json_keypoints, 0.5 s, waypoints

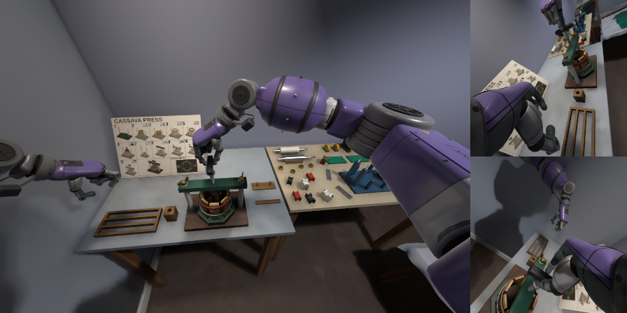R 505 -54 280, -1 0 -100, 21 98 0, 6, tips 16 33 124, 16 62 125, 7 45 63, -10 43 56. L 551 282 203, 0 0 -100, -50 87 0, 21, tips 17 -22 106, 17 -72 108, 6 -44 74, -10 -40 66. Base. Camera 138 -25 606, 73 -22 -65, -29 -96 0
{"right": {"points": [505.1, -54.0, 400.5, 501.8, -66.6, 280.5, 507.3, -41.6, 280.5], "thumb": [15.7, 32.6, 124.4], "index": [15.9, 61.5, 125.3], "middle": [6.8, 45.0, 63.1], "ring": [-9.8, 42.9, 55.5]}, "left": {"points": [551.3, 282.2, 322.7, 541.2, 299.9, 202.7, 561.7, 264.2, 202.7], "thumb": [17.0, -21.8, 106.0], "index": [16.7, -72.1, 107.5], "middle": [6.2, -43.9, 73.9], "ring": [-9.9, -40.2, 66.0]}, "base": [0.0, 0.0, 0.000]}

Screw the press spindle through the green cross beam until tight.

{"right": {"points": [505.1, -53.4, 391.6, 502.4, -63.3, 271.7, 506.7, -43.7, 271.6], "thumb": [17.0, 44.0, 121.2], "index": [17.5, 50.1, 121.6], "ring": [-9.8, 43.0, 55.4]}, "left": {"points": [551.3, 282.2, 322.7, 541.1, 300.0, 202.7, 561.7, 264.3, 202.7], "index": [16.6, -72.2, 107.5], "middle": [6.2, -43.9, 74.0], "ring": [-9.9, -40.1, 65.5]}, "base": [-0.2, -0.1, 0.000]}
